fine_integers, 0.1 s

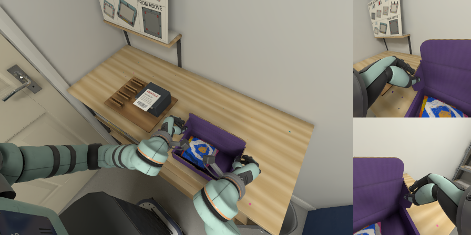R 513 -142 141, 52 39 -76, 71 -69 14, 0, tips 18 36 104, 19 48 106, 4 42 103. L 483 64 141, 61 -23 -76, -49 -86 -13, 0, tips 18 -35 104, 19 -47 106, 3 -41 104. Base. Camera 281 -133 646, 36 40 -84, 68 -73 -6
51289,-14165,14139,-25656,-11622,-10171,0,1787,3558,10377,1944,4765,10566,366,4181,10306,48290,6356,14051,27839,-8001,10683,0,1777,-3516,10391,1881,-4702,10571,289,-4089,10373,0,0,0

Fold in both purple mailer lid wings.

49989,-13885,12644,-25022,-12089,-11416,0,1539,5724,9297,1625,3057,9821,383,3908,10213,47201,5860,12561,27422,-8665,11973,0,1559,-5742,9294,1601,-3060,9782,384,-3737,10205,6,-5,0
